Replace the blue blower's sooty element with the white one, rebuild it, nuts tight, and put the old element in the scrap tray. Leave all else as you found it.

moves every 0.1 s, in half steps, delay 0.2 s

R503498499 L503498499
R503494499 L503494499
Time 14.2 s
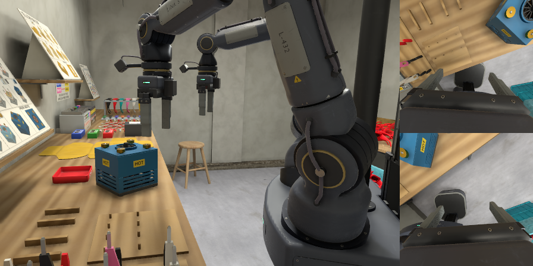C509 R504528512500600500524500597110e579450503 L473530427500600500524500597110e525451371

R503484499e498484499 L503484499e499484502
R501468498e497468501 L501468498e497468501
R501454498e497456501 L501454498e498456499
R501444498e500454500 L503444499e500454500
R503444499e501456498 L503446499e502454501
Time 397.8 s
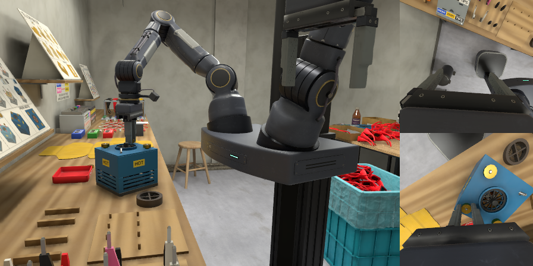C509 R441551494500600500484500401022e458447555 L542501359500600500452500588110e588421420

R501500503500608500500
R501500503500610500500
R501498503500612500500e509482482
R501498503500612500500
R501498503500612500500
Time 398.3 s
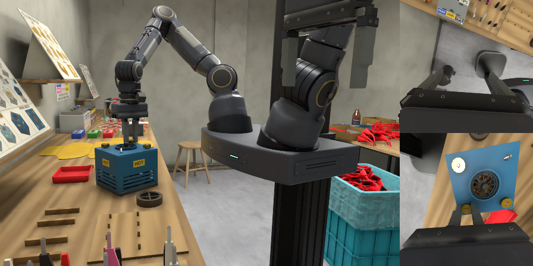C509 R441551494500600500420500440022e461443551 L542501359500600500452500588110e588421420

R501498503500612500500
R501498503500612500500
R501498503500612500500e509486482
R501498503500610500500
R503498503500612500500
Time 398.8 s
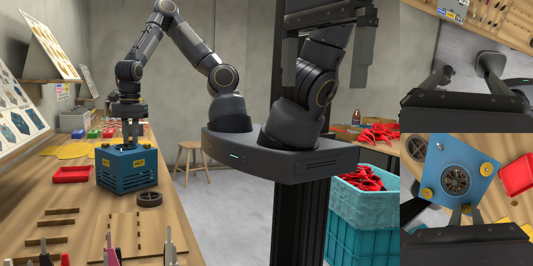C509 R441551494500600500406500534022e463438546 L542501359500600500452500588110e588421420

R503498503500610500500
R504498501500612500500
R504498501500610500500
R504498501500612500500e509492482
R504498501500612500500
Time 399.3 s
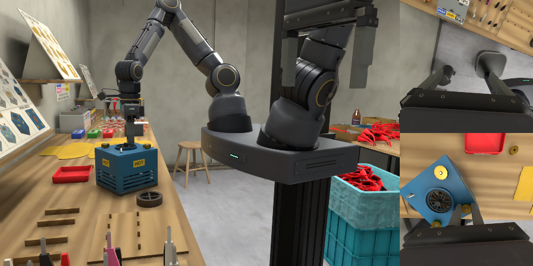C509 R441551494500600500475500597022e466434541 L542501359500600500452500588110e588421420

R504498501500610500500
R504498501500612500500
R502498501500586500510
R502498501500544500509
hold
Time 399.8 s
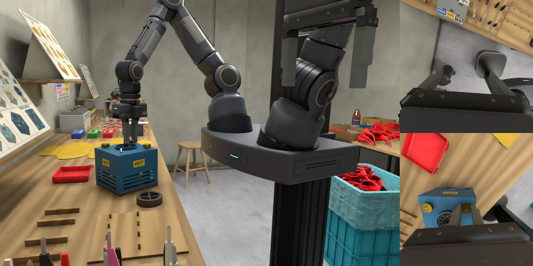C509 R441551494500600500568500574022e469432535 L542501359500600500452500588110e588421420

hold
R502498501500500500500
hold
R502498501500476500500
R502500501500434500500
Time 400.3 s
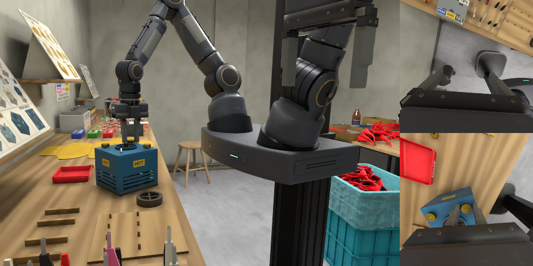C509 R441551494500600500581500559031e470431534 L542501359500600500452500588110e588421420

R501500503500402500500
R501500503500390500500
R501498503500388500500e487514529
R501498503500388500500
R501500503500390500500
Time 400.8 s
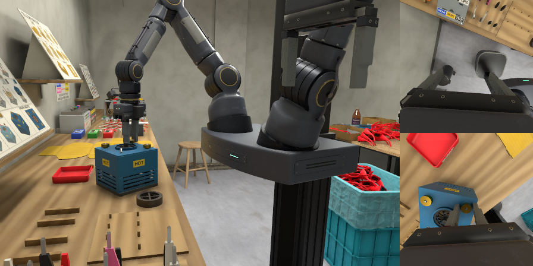C509 R441551494500600500535500593031e468433537 L542501359500600500452500588110e588421419

R502500501500390500500
R502500501500390500500
R502498501500390500500
R502498501500392500500e487518525
R502498501500388500500
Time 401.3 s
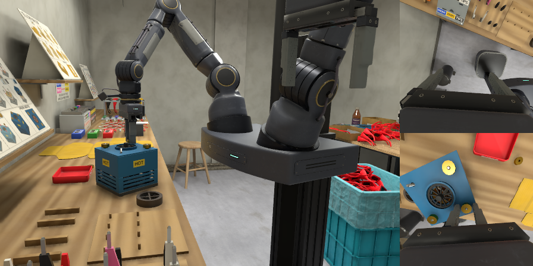C509 R441551494500600500441500581031e465436543 L542501359500600500452500588110e588421420

R501500503500388500500
R501500503500390500500
R502500501500388500500
R502498501500390500500
R500498500499390502500e487520523
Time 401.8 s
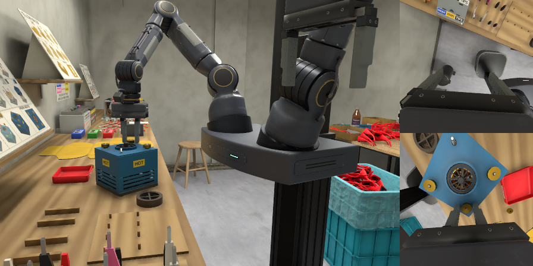C509 R441551494500600500400500496031e462440549 L542501359500600500452500588110e588421420

R502500501499388502500
R501500503500388500500
R501498503500390500500
R502498501500414500500
R502500501500454500500
